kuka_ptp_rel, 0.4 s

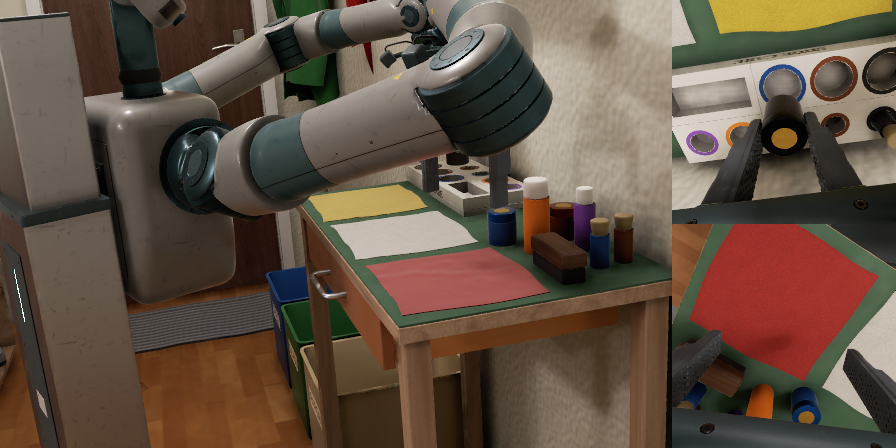R joints 154 74 -122 133 -59 101 -123, 353 -385 898, 0 0 -100, 0 100 0, 128. L joints 107 11 -88 86 97 -89 55, 640 -52 882, 19 -8 -98, 36 93 -1, 43. Torso joints 443. Base. Camera -380 -1206 1176, 51 81 -27, 83 -55 -9

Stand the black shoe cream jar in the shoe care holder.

R: PTP_REL {A1 0.02, A2 0.03, A3 0.01, A4 -0.06, A5 0.01, A6 0.06, A7 -0.06}
L: PTP_REL {A1 -0.70, A2 8.75, A3 0.10, A4 2.69, A5 -0.30, A6 -0.65, A7 -6.05}
L: GRIP(34.9)
